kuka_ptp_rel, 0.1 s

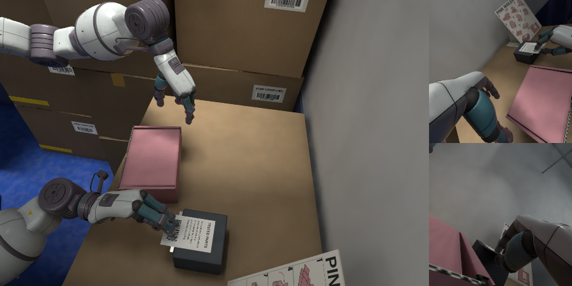R joints 45 20 -31 104 -60 -58 75, 825 -197 822, 77 -32 -54, 50 -21 84, 2, tips 22 45 153, 30 67 155, 5 69 155. L joints 82 25 -35 86 52 -88 -4, 848 127 894, -11 8 -99, -77 62 14, 56, tips 21 -5 153, 22 -110 155, 9 -54 93. Torso joints 398. Base. Camera 871 -480 1415, 11 67 -74, 99 -11 5

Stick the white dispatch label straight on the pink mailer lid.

R: PTP_REL {A1 0.03, A2 0.04, A3 -0.06, A4 0.71, A5 -1.19, A6 0.01, A7 0.11}
R: GRIP(0.0)
R: SET_thumb({thumb_x 0.1, thumb_y 1.0, thumb_z -0.7})
R: SET_index({index_x 0.2, index_y -1.0, index_z 0.0})
L: PTP_REL {A1 -0.02, A2 0.04, A3 0.02, A4 0.11, A5 0.01, A6 -0.03, A7 0.04}
L: GRIP(56.3)
